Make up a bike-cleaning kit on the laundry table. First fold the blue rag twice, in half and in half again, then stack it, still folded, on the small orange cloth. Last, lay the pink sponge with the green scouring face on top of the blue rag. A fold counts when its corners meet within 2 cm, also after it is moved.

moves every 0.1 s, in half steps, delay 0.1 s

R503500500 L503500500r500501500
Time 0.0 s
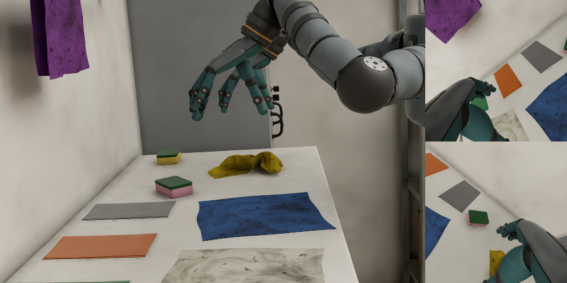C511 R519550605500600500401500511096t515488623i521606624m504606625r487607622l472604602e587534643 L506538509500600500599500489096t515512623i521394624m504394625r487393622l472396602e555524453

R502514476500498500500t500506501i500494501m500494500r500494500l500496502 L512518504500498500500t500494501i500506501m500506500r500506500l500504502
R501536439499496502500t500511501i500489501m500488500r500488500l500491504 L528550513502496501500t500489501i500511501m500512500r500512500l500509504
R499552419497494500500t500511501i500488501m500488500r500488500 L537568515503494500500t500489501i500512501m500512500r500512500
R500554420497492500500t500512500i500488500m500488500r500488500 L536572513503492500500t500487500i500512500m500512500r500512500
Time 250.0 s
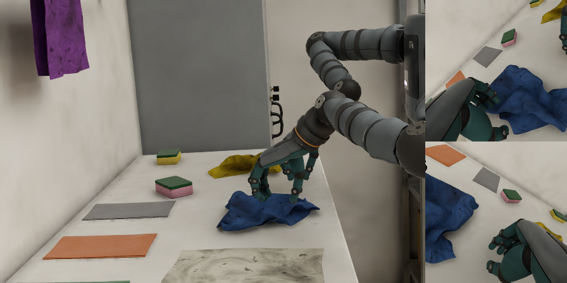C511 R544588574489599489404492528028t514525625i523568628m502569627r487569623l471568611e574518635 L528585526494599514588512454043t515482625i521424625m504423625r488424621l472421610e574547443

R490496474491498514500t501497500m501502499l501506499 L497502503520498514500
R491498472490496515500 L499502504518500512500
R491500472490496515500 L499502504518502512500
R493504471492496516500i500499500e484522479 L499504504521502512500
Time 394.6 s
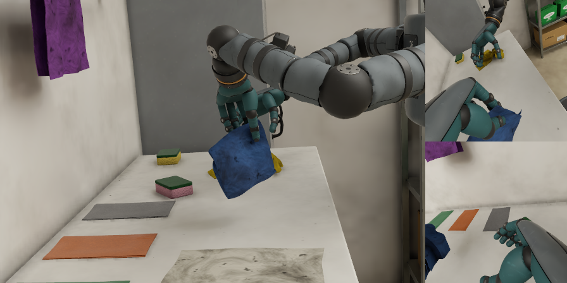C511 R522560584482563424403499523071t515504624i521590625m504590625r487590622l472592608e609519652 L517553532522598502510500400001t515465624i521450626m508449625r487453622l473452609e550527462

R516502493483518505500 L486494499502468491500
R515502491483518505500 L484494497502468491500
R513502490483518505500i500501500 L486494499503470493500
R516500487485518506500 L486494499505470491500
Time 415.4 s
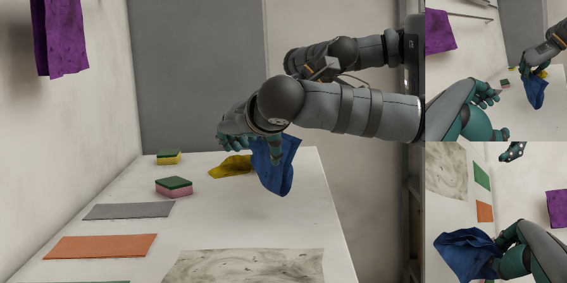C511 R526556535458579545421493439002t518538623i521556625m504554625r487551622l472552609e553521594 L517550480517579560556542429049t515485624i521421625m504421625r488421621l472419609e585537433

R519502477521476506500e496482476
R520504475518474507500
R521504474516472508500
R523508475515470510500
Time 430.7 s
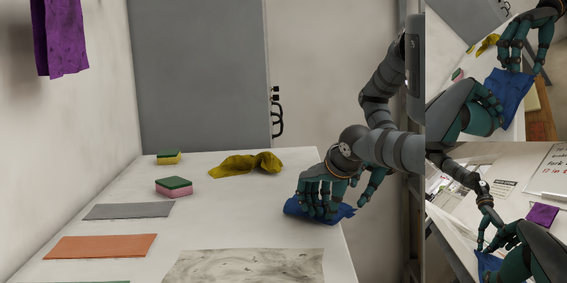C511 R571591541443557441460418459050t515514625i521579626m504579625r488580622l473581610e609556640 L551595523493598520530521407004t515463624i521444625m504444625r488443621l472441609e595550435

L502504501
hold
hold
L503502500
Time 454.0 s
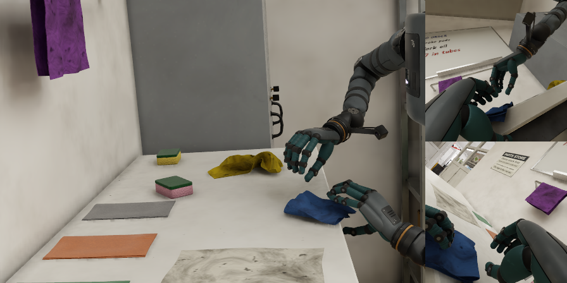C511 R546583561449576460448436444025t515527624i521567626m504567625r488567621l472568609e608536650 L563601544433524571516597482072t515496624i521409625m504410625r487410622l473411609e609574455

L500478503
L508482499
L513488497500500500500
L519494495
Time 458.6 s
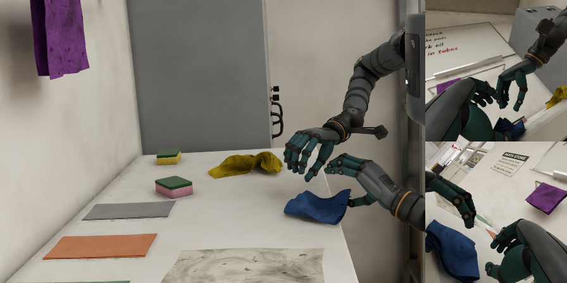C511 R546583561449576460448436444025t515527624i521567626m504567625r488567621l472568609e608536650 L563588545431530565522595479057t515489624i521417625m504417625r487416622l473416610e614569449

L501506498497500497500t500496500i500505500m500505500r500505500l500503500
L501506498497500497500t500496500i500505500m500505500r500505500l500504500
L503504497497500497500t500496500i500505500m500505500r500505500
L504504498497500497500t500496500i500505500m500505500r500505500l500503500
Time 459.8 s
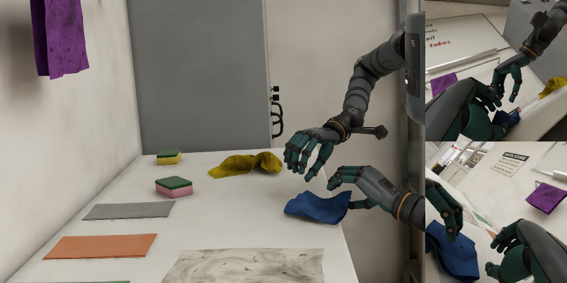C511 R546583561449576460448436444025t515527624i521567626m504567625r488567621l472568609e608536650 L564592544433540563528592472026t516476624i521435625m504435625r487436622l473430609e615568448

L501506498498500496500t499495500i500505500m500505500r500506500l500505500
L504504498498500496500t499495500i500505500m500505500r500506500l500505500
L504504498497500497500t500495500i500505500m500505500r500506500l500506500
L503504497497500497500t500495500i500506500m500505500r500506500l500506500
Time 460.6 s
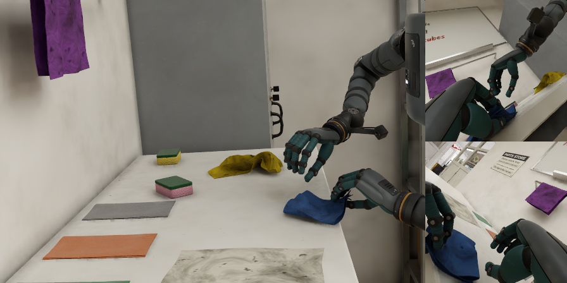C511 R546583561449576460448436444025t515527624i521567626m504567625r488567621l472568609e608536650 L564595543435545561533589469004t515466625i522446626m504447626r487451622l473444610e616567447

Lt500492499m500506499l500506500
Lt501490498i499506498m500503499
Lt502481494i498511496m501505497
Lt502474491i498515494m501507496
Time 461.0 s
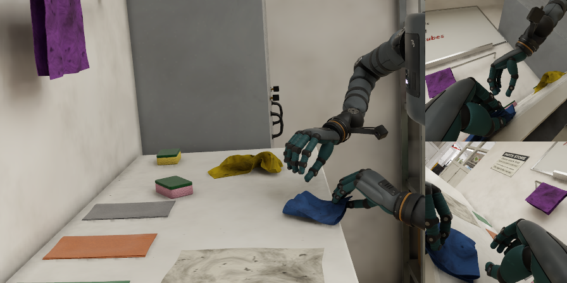C511 R546583561449576460448436444025t515527624i521567626m504567625r488567621l472568609e608536650 L564595543435545561533589469003t515467626i522448626m504450627r487452621l473450610e616567447

Lt503473490m501508496
hold
hold
R501482534504502495500t500499500i500501500m500501500r500501500l500502500
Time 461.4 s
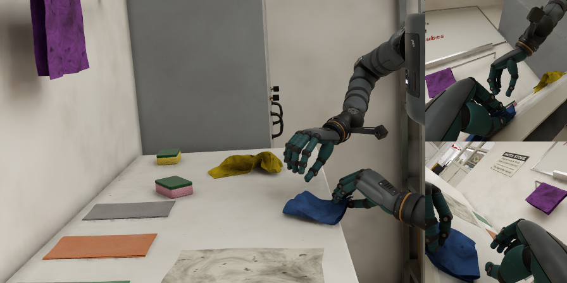C511 R546583561449576460448436444025t515527624i521567626m504567625r488567621l472568609e608536650 L564595543435545561533589469001t516466626i525450626m504449627r487452622l473451610e616567447

R499466568510504490500t500494500i500506500m500507500r500507500l500507500
R495464570510504490500t500488500i500512500m500512500r500512500l501512500
R490470556510504490500t500483500i500516500m500516500r500514501l501513500
R488474547510504490500t500482500i500518500m500517500r500516501l501514500
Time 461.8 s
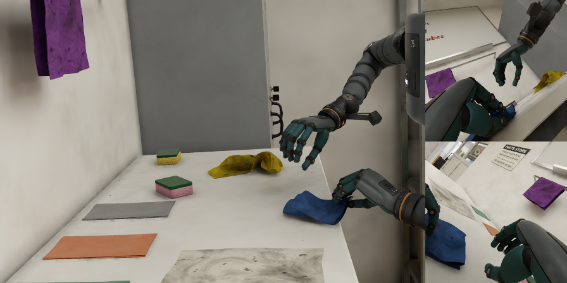C511 R545577574453582467443443441040t515520624i521575626m504575625r488575621l472577609e619524653 L564595543435545561532589469001t516466626i526450626m505449627r487452622l473451610e616567447

R489482532506502492500t500482500i500517500m500517500r500518500l500514498 L498496499500500497500
R491488518m500512500 L496492499
R490490512503502497500l500507497 L498492499500500497500
R490492512l499505498 L498494499501500496500
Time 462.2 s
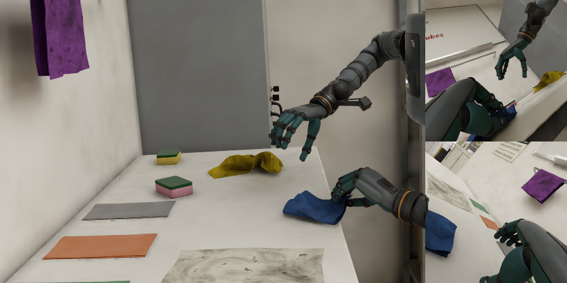C511 R543574580456585471439448440078t515500624i521594626m504594625r488594622l473591609e622521653 L563594543436546561534589468001t516466626i526450626m505449627r487452622l473451610e616566447

R490492512503500497500 L498492499
R489492514504500495500 L497490497503500497500
R489490514505500497500 L497492497501500496500
R490490512504500495500 L498492499
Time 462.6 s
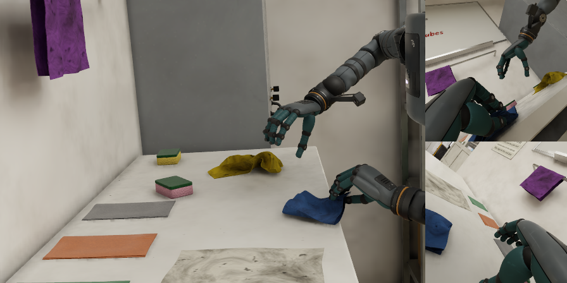C511 R540572583458586473438450440081t515499624i521594626m504595625r488595622l473594607e622521653 L563592543437547562536588469001t516466626i526450626m505449627r487452622l473451610e616566446

R491490514504500495500 L498492499500500497500
R491490514 L498492499500500497500
R478488521504500495500 L491486498502498494500
R454480532509502489500e466486501 L481474498504498488500e503498500
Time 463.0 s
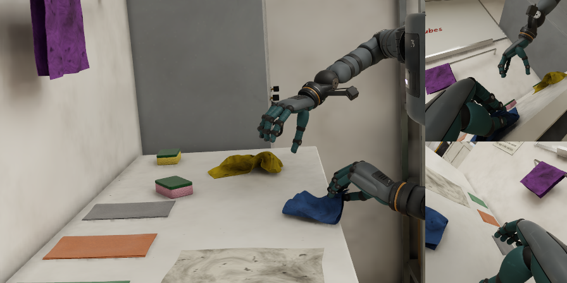C511 R537570587461588475436454438081t515499624i521594626m504595625r488595622l473594607e621520653 L562590543439550562539587469001t516466626i526450626m505449627r487452622l473451610e617565446

R437474536511502486500 L476466498505498484500e503496497
R422472539513502484500 L468460498508496481500
R419476530511502486500 L461456497512494479500
R418482521510502488500 L456454497515492479500
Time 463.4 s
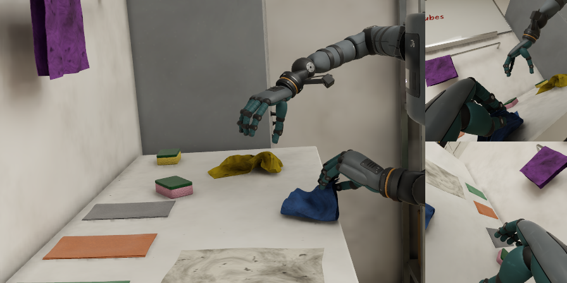C511 R523565596470594483431466436081t515499624i521594626m504595625r488595622l473594607e607515652 L555583543444554563551582475001t516466626i526450626m505449627r487452622l473451610e618565446

R415484519510502488500 L454452496516492480500
R411488515507504488500 L453452495517494483500
R416492512506504489500 L448454494517496485500
R451496507e453492475 L447456493517496485500
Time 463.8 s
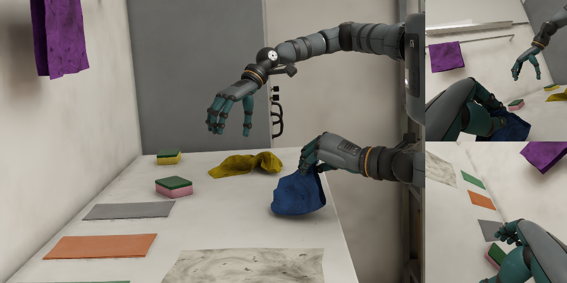C511 R504563600480597489427478435081t515499624i521594626m504595625r488595622l473594607e588512645 L544572543449554567563576487001t516466626i526450626m505449627r487452622l473451610e611567447

L447456493517494488500
L447456493513490490500
L441460491508486491500
L431464483505482491500
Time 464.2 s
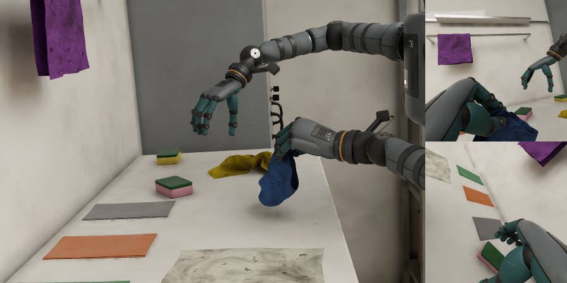C511 R500562601481598490427479435081t515499624i521594626m504595625r488595622l473594607e587511644 L531562542450551570570571499001t516466626i526450626m505449627r487452622l473451610e598566447

L426468476505478491500
L426472471503476493500
L427476469502476491500
L431484470502476491500
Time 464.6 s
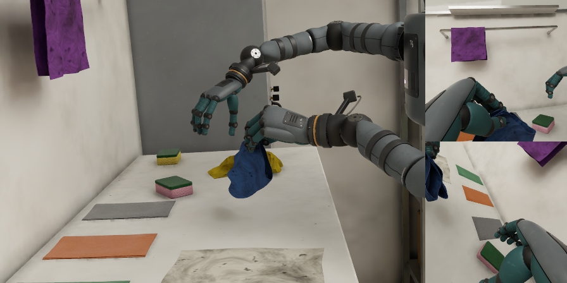C511 R499563601481598490426479435081t515499624i521594626m504595625r488595622l473594607e587511644 L514556536443553562574566512001t516466626i526450626m505449627r487452622l473451610e586565450

L436490471502476494500e467508528
L439494474501478496500e470510530
L442496473502478494500
L445496473502478494500
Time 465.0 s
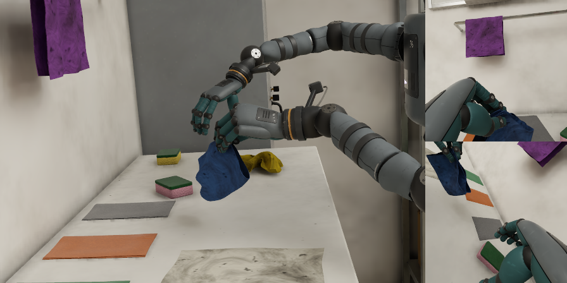C511 R499562601481598490426479436081t515499624i521594626m504595625r488595622l473594607e587511644 L499554530436556552575562526001t516466626i526450626m505449627r487452622l473451610e579566456

L446498474502480494500
L448498476503480497500
L458498479503484497500
L477498487501490498500
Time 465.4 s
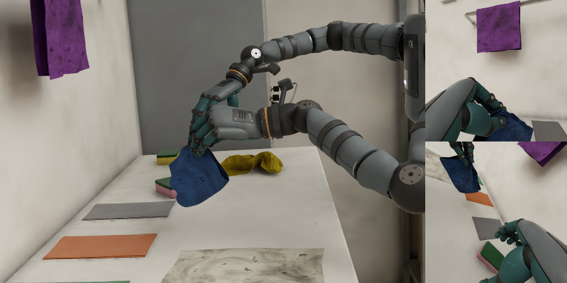C511 R499562601481598490426479436081t515499624i521594626m504595625r488595622l473594607e587511644 L487554525431558543572558538001t515466626i526450626m505449627r487452622l473451610e573566461

hold
hold
hold
hold
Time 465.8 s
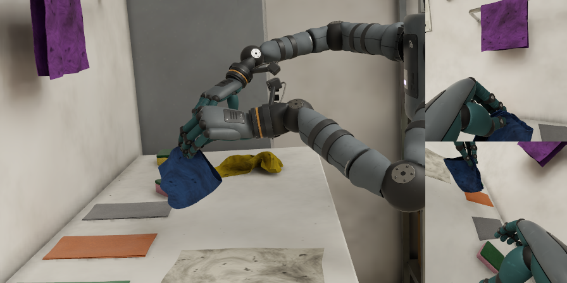C511 R500562601481598490427479436081t515499624i521594626m504595625r488595622l473594607e587511644 L485554524430558541571557540001t515466626i526450626m505449627r487452622l473451610e572566462

hold
R503498497
R504498495
hold
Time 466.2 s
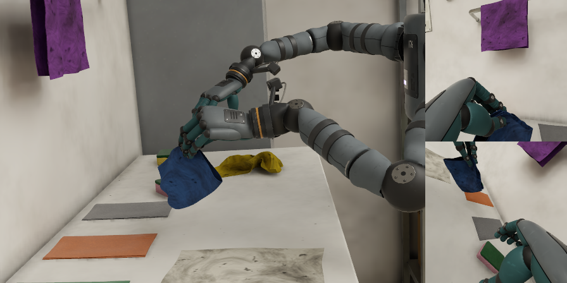C511 R499562601481598490426479436081t515499624i521594626m504595625r488595622l473594607e587511644 L485554524430558541571557540001t515466626i526450626m505449627r487452622l473451610e572566462

hold
L500498497499500502500
L482492491493496512500
L464486484487492523500
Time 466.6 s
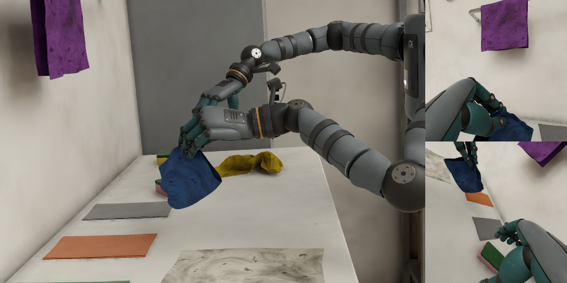C511 R500562601481598490427479435081t515499624i521594626m504595625r488595622l473594607e587511644 L484554523429557541570559540001t515466626i526450626m505449627r487452622l473451610e572566462

R501500498 L452486479489492520500
L446486477493496512500
L439486474497498507500
L435488473498500506500
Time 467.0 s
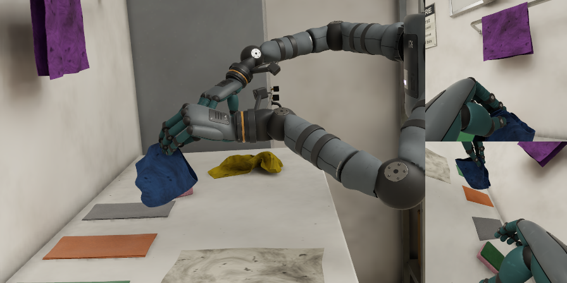C511 R499563601481598490426479436081t515499624i521594626m504595625r488595622l473594607e587511644 L474551520421551533561570538001t515466626i526450626m505449627r487452622l473451610e570565464

L433490471
L433492471
L435494473
L436494474
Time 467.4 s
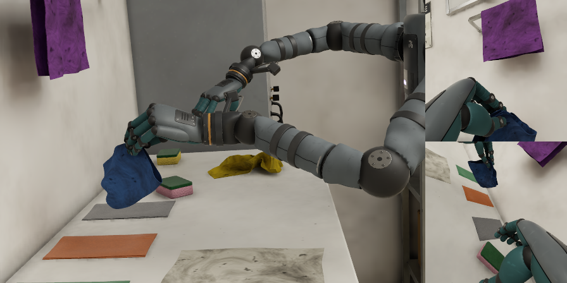C511 R499562600481598490427479435081t515499624i521594626m504595625r488595622l473594607e587511644 L456549513420549533559572537001t516466626i526450626m505449627r487452622l473451610e561558467

L439494474
L441496475
L446498477
L455498479
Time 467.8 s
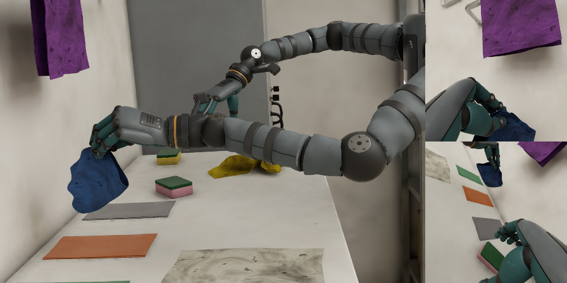C511 R499562600481598490427479435081t515499624i521594626m504595625r488595622l473594607e587511644 L442548508420550533559572537001t516466626i526450626m505449627r487452622l473451610e554552473

L464496484
L475496490
L489498494
L500498497
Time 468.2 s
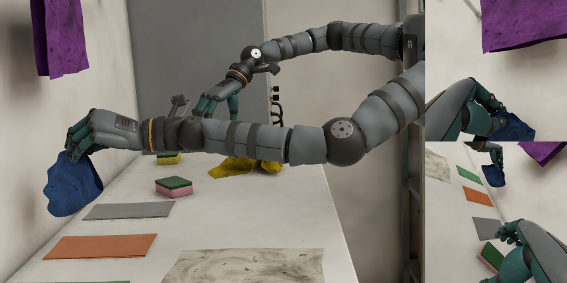C511 R499562601481598490427479435081t515499624i521594626m504595625r488595622l473594607e587511644 L434548505420550533559571537001t516466626i526450626m505449627r487452622l473451610e551549478

hold
hold
hold
hold
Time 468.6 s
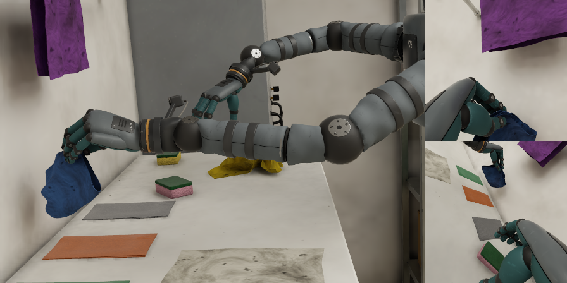C511 R499562601481598490426479436081t515499624i521594626m504595625r488595622l473594607e587511644 L433548505420549533559572537001t516466626i526450626m505449627r487452622l473451610e550549478

L507496498
L508496496
hold
hold
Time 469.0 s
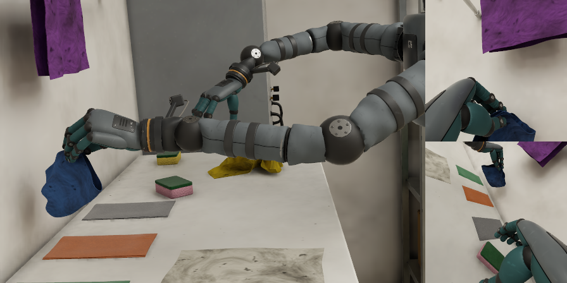C511 R499562601481598490426479436081t515499624i521594626m504595625r488595622l473594607e587511644 L434548505420549533559572537001t516466626i526450626m505449627r487452622l473451610e551549477

hold
R503502497 L504500498
R504512498e493514497 L504512498e498514512
R504530498e493532497 L506528499e498532512
R503542500e493544497 L506542499e498542512
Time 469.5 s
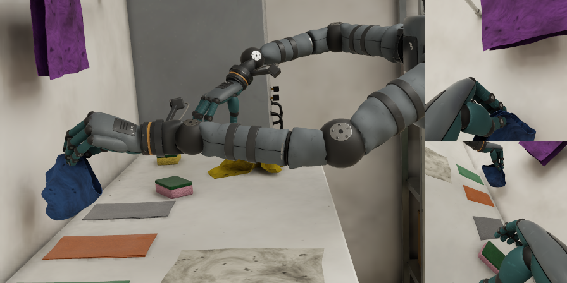C511 R500566600481598490427479435081t515499624i521594626m504595625r488595622l473594607e587514644 L434552505420550533559571537001t516466626i526450626m505449627r487452622l473451610e551553478

R501548498e491546495 L503546500e497542513
R501544498e493544497 L504544498e497540510
R504536498e493540497 L504534498e497536507
R504522498e495534496 L505520497e494530501
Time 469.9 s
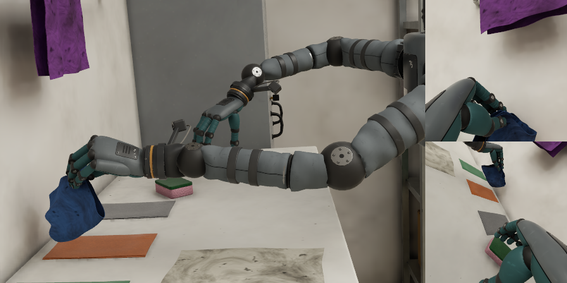C511 R499576600481598490426479435081t515499624i521594626m504595625r488595622l473594607e587524644 L434562505420550533559571537001t516466626i526450626m505449627r487452622l473451610e551562479

L505506497e494514501
Le496498505
hold
R503502500
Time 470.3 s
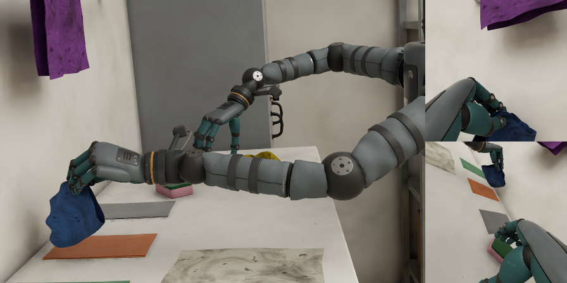C511 R500577600481598490427479435081t515499624i521594626m504595625r488595622l473594607e587526644 L434563505420549533559572537001t516466626i526450626m505449627r487452622l473451610e551564478

hold
hold
hold
L510510500
L516524503501498498500
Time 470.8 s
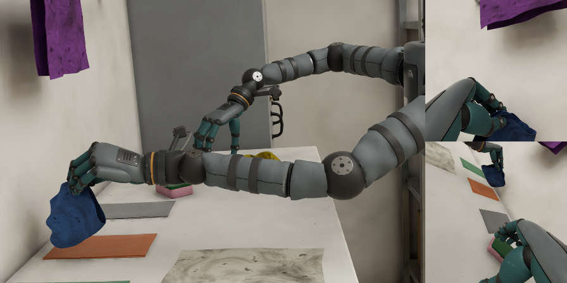C511 R499577601481598490426479436081t515499624i521594626m504595625r488595622l473594607e587526644 L434563505420549533559572537001t516466626i526450626m505449627r487452622l473451610e551565478

L521528509
L523528519
L527528530
L531528535
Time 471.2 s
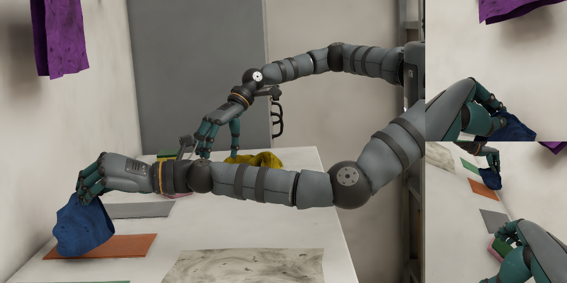C511 R499577600481598490426479436081t515499624i521594626m504595625r488595622l473594607e587526644 L438570508420550533560571538001t515466626i526450626m505449627r487452622l473451610e555571479

L530530532498502499500
L530530527494502498500
L532532524490504497500
L530530520487506497500
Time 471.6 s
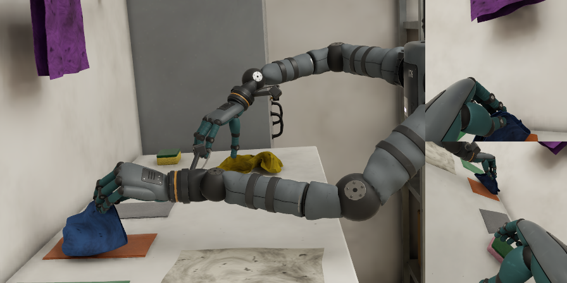C511 R499577601481598490427479436081t515499624i521594626m504595625r488595622l473594607e587526644 L444577515421552532561571535001t516466626i526450626m505449627r487452622l473451610e559576480

L519518508491504498500
hold
L504498498
hold
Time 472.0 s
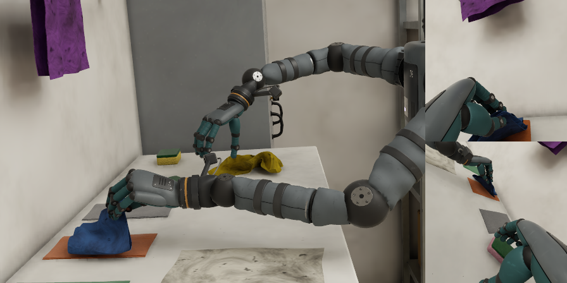C511 R499577601481598490426479436081t515499624i521594626m504595625r488595622l473594607e587526644 L447581517422555531563572530001t516466626i526450626m505449627r487452622l473451610e560577479

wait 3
L501498498
L500498497
hold
hold
